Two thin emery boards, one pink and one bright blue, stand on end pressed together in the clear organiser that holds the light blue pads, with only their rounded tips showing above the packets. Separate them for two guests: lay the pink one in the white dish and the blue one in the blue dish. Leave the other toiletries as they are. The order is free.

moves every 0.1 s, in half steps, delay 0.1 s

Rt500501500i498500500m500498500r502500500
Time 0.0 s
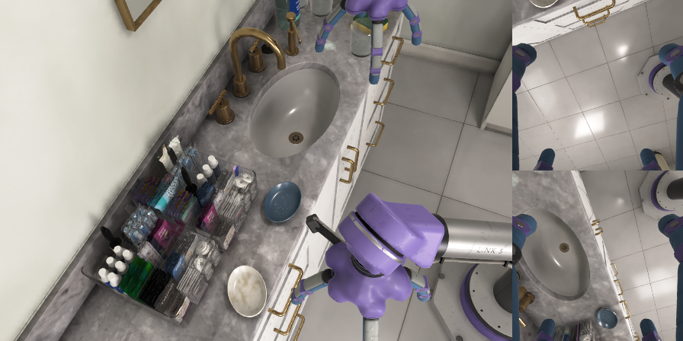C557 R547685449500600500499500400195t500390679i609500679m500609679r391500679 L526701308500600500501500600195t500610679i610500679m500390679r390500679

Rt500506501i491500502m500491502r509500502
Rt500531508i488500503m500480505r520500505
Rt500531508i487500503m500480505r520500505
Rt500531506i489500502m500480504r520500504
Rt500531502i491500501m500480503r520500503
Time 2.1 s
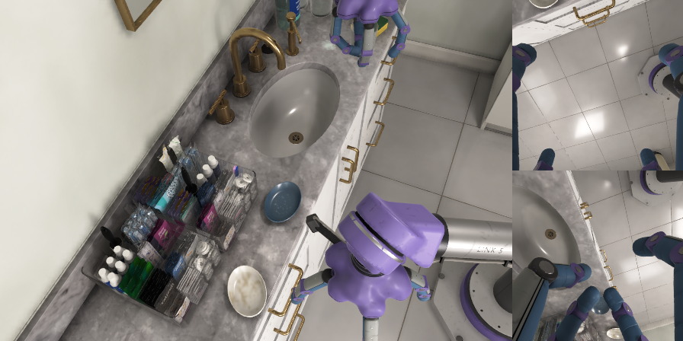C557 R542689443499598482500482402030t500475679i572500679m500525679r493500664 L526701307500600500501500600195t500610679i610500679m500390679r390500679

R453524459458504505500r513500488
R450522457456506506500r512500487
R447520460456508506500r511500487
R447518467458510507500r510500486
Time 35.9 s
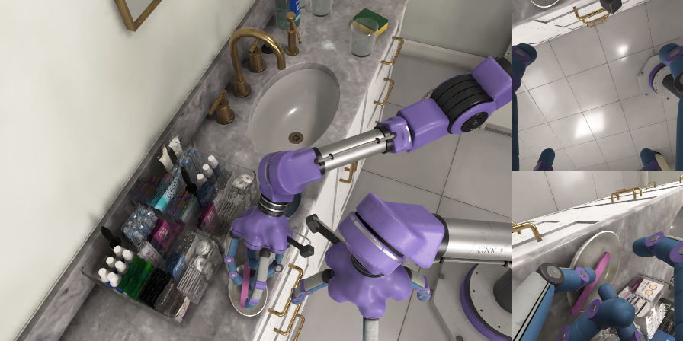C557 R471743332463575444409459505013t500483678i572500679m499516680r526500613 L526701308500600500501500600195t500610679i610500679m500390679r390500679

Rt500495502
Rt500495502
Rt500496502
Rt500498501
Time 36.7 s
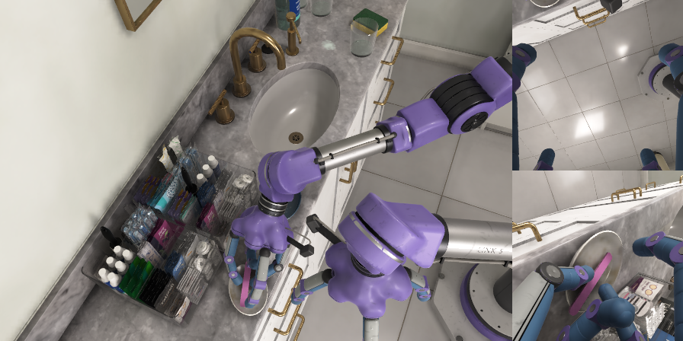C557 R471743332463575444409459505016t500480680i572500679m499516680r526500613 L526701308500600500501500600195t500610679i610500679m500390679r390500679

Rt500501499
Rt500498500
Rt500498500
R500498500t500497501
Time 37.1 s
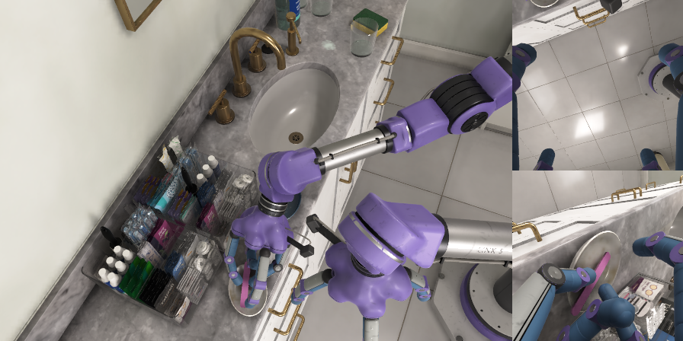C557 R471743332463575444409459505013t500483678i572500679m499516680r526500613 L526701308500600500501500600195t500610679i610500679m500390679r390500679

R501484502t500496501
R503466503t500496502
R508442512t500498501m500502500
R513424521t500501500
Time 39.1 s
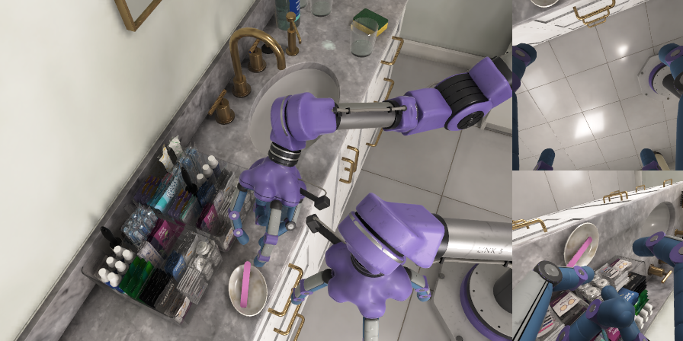C557 R478715343463574444409459505021t500480679i572500679m500520679r526500613 L526701308500600500501500600195t500610679i610500679m500390679r390500679

hold
hold
hold
hold
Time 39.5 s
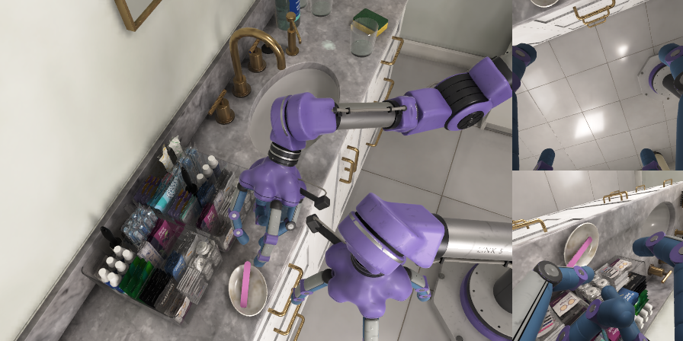C557 R478715343463574444409459505021t500480679i572500679m500520679r526500613 L526701308500600500501500600195t500610679i610500679m500390679r390500679

done
